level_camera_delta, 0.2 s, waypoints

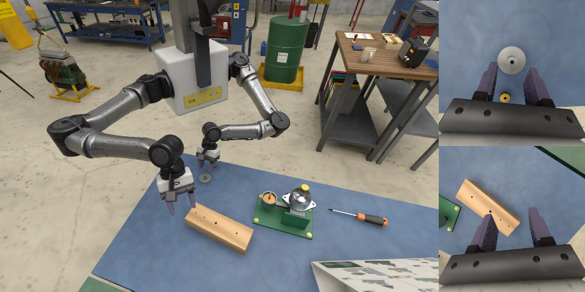R -122 535 315, 15 91 -39, -93 0 -36, 51. L -77 715 613, -18 92 -34, -89 0 46, 44. Base. Camera 787, -2 69 73, 100 2 0

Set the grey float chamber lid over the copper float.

R500500500 L494524491500500500500 B500500500
